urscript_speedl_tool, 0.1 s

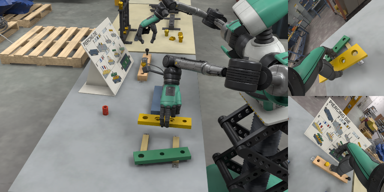R 19 573 1528, 0 100 1, -100 0 5, 32, tips 15 23 124, 24 70 125, 6 70 125, -10 40 66, -22 39 60. L 85 691 988, 0 100 0, 12 1 99, 46, tips 15 -16 125, 24 -77 125, 6 -77 126, -10 -42 57, -22 -41 52. Base. Camera 782, 0 51 86, 100 0 0

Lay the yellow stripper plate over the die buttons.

speedl(in_tool([0.000, 0.000, 0.000, 0.00, 0.00, 0.00]), a=5) # right
rq_move(169) # right
set_thumb([0.000, 0.000, 0.000]) # right
set_index([0.000, 0.000, 0.000]) # right
set_middle([0.000, 0.000, 0.000]) # right
set_ring([0.000, 0.000, 0.000]) # right
set_little([0.000, 0.000, 0.000]) # right
speedl(in_tool([0.009, 0.044, -0.116, 0.00, 0.00, 0.66]), a=5) # left
rq_move(173) # left
set_thumb([0.000, 0.000, 0.000]) # left
set_index([0.000, 0.000, 0.000]) # left
set_middle([0.000, 0.000, 0.000]) # left
set_ring([0.000, 0.000, 0.000]) # left
set_little([0.000, 0.000, 0.000]) # left
set_base([0.000, 0.000, 0.00])
